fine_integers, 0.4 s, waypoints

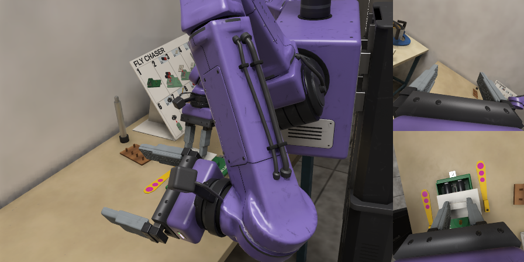R 347 -3 97, 10 35 -93, 96 -26 0, 39. L 251 484 349, 97 -22 -7, -17 -89 43, 94. Base. Camera -2 872 670, 32 -82 -48, -94 -32 -8
34666,-296,9681,-22940,-17505,-4326,3880,25082,48388,34868,20061,2278,17763,9400,0,0,0

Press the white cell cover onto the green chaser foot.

34706,3659,8342,-22753,-17594,-4326,2884,25066,48365,34883,20050,2260,17762,9400,-1,1,0
